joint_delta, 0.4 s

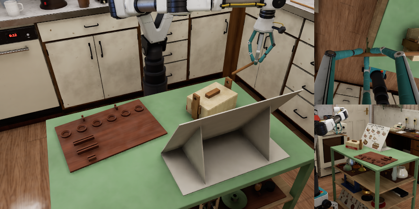R joints 111 -15 -99 45 -71 91 -11, 562 254 150, -1 -1 -100, -34 -94 1, 19, tips 0 -18 199, 16 9 200, -11 6 202. Torso joints 256. Base. Camera 1343 -627 737, -72 34 -60, 45 89 -3

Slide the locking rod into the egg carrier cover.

R472505486522482466513485t500501500i497501499m507496498 B500500500
